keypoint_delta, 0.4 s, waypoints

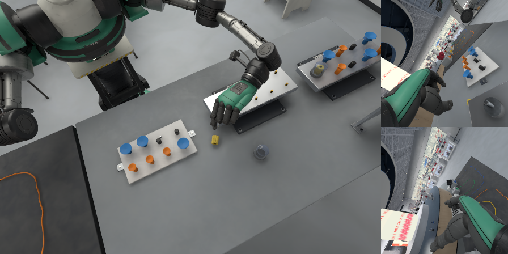R -655 172 94, 24 -10 -97, -91 32 -26, 96, tips 15 -12 123, 21 106 124, 4 106 125, -13 107 122, -28 104 102. L 52 547 276, -21 85 -48, 75 45 48, 23, tips 15 -20 125, 15 -73 125, 6 -44 74, -10 -40 66, -21 -39 60. Base. Camera 665, -7 90 44, 100 8 0

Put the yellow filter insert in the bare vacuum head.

R500500500 L489517483533496487506515515t500501500i499500500m500500500r500500499l500500499 B500500500
